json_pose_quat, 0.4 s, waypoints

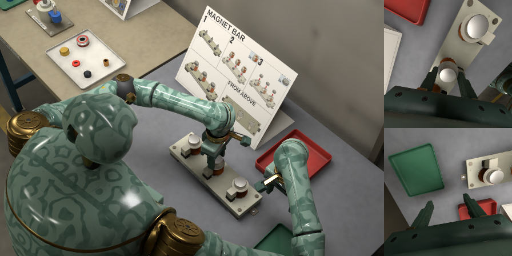R 433 -301 139, 1 0 -100, 15 99 0, 72. L 454 -61 94, 0 0 -100, -100 -9 0, 48. Base. Camera -321 -590 1448, 48 39 -79, 62 -78 0
{"right": {"position": [0.433, -0.301, 0.139], "rotation": [0.003, 0.075, 0.997, 0.000], "gripper": 0.072}, "left": {"position": [0.454, -0.061, 0.094], "rotation": [0.002, -0.737, 0.676, 0.000], "gripper": 0.048}, "base": [0.000, 0.000, 0.000]}

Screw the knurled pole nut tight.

{"right": {"position": [0.433, -0.301, 0.140], "rotation": [0.003, 0.079, 0.997, 0.002]}, "left": {"rotation": [0.003, -0.956, 0.292, 0.002]}, "base": [0.000, 0.000, 0.001]}
